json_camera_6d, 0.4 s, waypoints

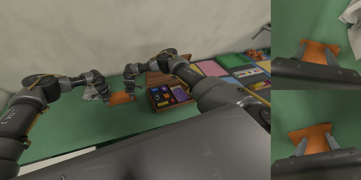R -37 51 806, 0 56 83, 23 80 -55, 58. L -230 93 777, 0 57 82, -22 -80 55, 58. Base. Camera 707, 0 -56 -83
{"right": {"position": [-0.037, 0.051, 0.806], "rotation": [0.972, -0.191, 0.134, 0.234, 0.803, -0.548], "gripper": 0.058}, "left": {"position": [-0.230, 0.093, 0.777], "rotation": [-0.976, 0.180, -0.125, -0.219, -0.804, 0.553], "gripper": 0.058}, "base": [0.000, 0.000, 0.000]}

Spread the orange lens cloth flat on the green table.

{"right": {"position": [-0.038, 0.034, 0.781], "rotation": [0.942, -0.277, 0.189, 0.336, 0.781, -0.527], "gripper": 0.058}, "left": {"position": [-0.231, 0.083, 0.762], "rotation": [-0.976, 0.180, -0.124, -0.219, -0.803, 0.554], "gripper": 0.058}, "base": [0.000, 0.000, 0.000]}
